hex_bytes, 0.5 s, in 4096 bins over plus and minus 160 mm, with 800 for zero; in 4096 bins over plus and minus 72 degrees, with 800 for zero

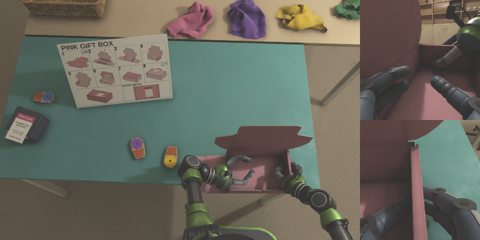R 423 1282 292, 8 69 72, 99 -10 -1, 6, tips 0 -17 144, 12 7 146, -12 6 146. L 259 1233 281, 91 16 37, 34 17 -92, 28, tips 0 23 145, 12 -22 146, -12 -22 146. Base. Camera 1309, 0 93 36, 100 0 0

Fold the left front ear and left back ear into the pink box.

7FD8088027F48007FDFFF8008F976B80073978880073D7868CB7715CB8927DC864B2780081F8008007E18008007DF800800800800
